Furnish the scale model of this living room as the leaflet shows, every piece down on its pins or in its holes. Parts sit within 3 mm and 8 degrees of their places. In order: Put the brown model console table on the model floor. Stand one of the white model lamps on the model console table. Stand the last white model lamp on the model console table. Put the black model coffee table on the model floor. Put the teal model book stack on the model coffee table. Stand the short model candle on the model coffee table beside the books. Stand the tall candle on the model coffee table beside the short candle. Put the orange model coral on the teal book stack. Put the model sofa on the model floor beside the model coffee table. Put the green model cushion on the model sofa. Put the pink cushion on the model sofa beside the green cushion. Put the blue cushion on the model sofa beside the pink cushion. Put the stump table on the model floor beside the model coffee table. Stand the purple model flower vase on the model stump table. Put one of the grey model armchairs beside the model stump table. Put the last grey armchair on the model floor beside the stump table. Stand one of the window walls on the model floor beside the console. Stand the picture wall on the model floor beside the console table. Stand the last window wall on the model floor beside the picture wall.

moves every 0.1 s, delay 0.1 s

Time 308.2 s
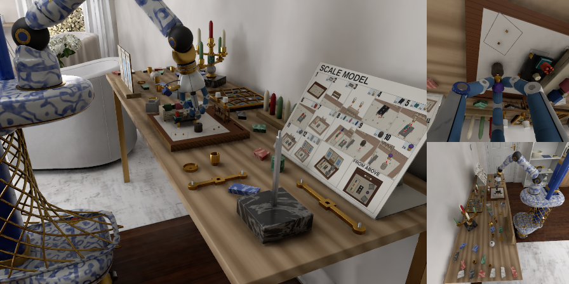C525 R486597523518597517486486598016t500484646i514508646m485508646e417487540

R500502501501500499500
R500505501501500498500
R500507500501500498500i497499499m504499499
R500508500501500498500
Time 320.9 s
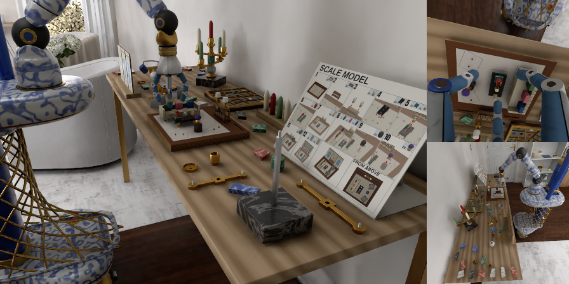C525 R462588537501600499492501600076t500454646i539523646m460523646e404475557

R482479545500498501500
R483482545500498500500
R483488545501498500500
R483497545501498501500
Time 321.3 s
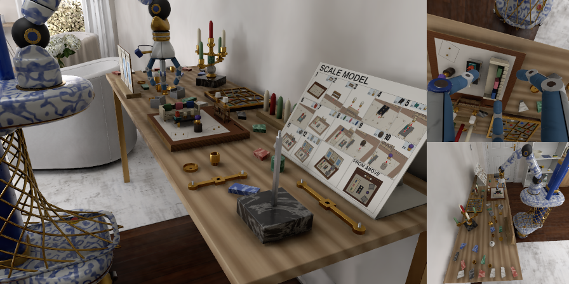C525 R454580557501600499489501599076t500454646i539523646m460523646e391467564

R483506545e489500519
R483513546500498500500
R482518546500498500500
R482520545501498500500
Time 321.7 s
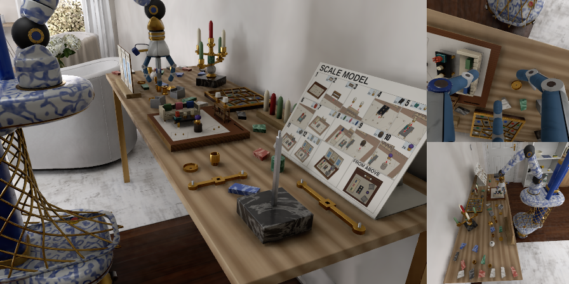C525 R447583578501600499486501599076t500454646i539523646m460523646e386466572

R483521546501498500500
R483521546
R483520545500498500500e496513526
R484518541e495513524
